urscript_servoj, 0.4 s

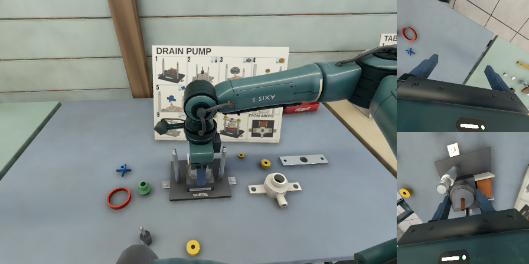R joints 94 35 -101 111 -90 80 -2, 405 -109 860, 0 0 -100, 98 -20 0, 57. L joints 105 71 -86 108 101 -106 39, 401 348 1014, 0 0 -100, 0 100 0, 110. Torso joints 330. Base. Head -16 42. Camera 110 -23 1265, 72 -20 -67, -27 -96 0
servoj([1.6332, 0.6150, -1.7651, 1.9447, -1.5767, 1.4036, -0.0433]) # right
rq_move(123) # right
servoj([1.8342, 1.2360, -1.5015, 1.8929, 1.7591, -1.8425, 0.6866]) # left
rq_move(0) # left
set_torso([0.330])
set_base([0.000, 0.000, 0.0000])
set_head([-0.2741, 0.7293])

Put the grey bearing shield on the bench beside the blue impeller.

servoj([1.6650, 0.6197, -1.7377, 1.9514, -1.5368, 1.4370, -0.0453]) # right
rq_move(147) # right
servoj([1.8343, 1.2368, -1.5013, 1.8940, 1.7593, -1.8425, 0.6868]) # left
set_base([0.000, 0.000, 0.0002])
